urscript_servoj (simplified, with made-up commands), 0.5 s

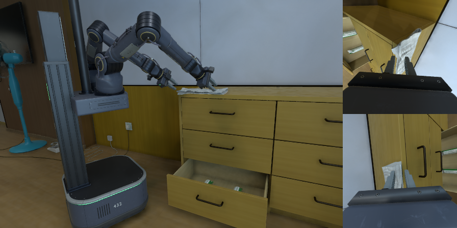R joints 73 50 58 102 -129 17 -43, 579 -429 791, 80 0 -60, -57 -30 -77, 26. L joints -91 81 -47 90 -30 20 26, 460 -203 795, 80 0 -59, 57 30 77, 26. Torso joints 403. Camera -258 -1247 921, 53 81 -24, 83 -56 -5
right: servoj([1.2750, 0.8780, 1.0209, 1.7869, -2.2464, 0.3015, -0.7455])
right: rq_move(195)
left: servoj([-1.5915, 1.4206, -0.8145, 1.5748, -0.5252, 0.3501, 0.4579])
left: rq_move(195)
set_torso([0.403])

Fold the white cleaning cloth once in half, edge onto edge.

right: servoj([1.3450, 0.9998, 1.0675, 1.7310, -2.3294, 0.1590, -0.7713])
right: rq_move(213)
left: servoj([-1.5300, 1.4723, -0.7307, 1.4581, -0.6972, 0.5536, 0.5883])
left: rq_move(213)
